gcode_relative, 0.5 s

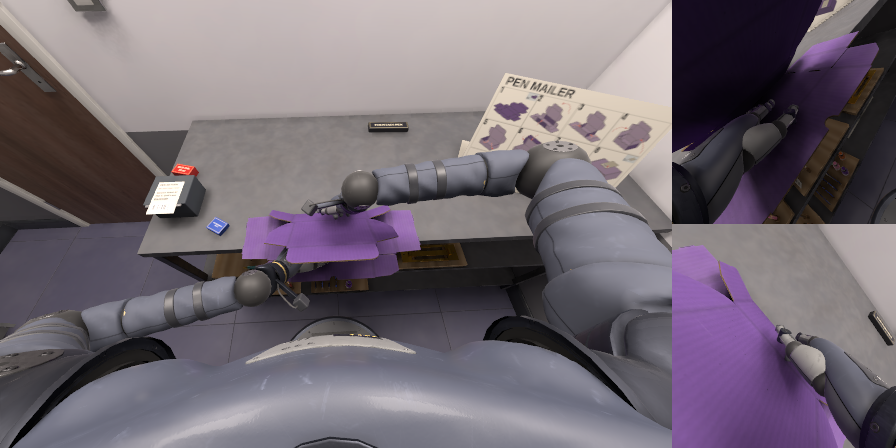R 422 -38 846, -27 -7 -96, 93 25 -28, 0, tips 65 96 79, 23 80 105, 4 93 113, -13 79 106, -32 69 91. L 340 59 767, 11 -20 -97, -85 48 -19, 49, tips 68 -87 86, 34 -145 94, 6 -158 96, -23 -148 93, -50 -124 82. Base. Head -3 60. Camera 114 -3 1404, 50 -3 -87, -5 -100 0

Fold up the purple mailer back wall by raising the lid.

T1 M100 (index) 0.2 -0.1 -1.0
T1 M100 (middle) 0.5 -8.4 -1.4
T2 G91 G1 X0.0 Y0.0 Z0.0 A0.0 B0.0 C0.0 S48.8
T2 M100 (middle) -0.4 2.0 1.5
